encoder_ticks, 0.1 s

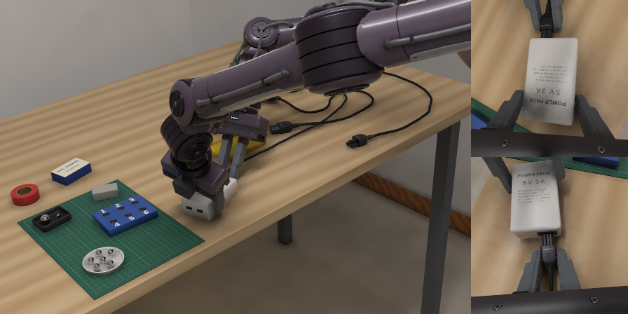R joints 8 41 -10 86 -67 -17 -156, 500 -259 821, 31 49 -82, 84 -55 -1, 19. L joints 77 -10 -120 42 -36 27 -151, 552 -152 831, -3 -48 -88, -81 53 -26, 66. Torso joints 787. Camera 495 874 1475, -1 -88 -48, -100 5 -7
2142,2518,1933,3021,1290,1856,275,19,2924,1939,685,2521,1641,2350,331,66,787

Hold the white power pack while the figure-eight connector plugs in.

2153,2511,1924,3018,1291,1849,279,0,2923,1939,685,2521,1643,2349,330,57,787
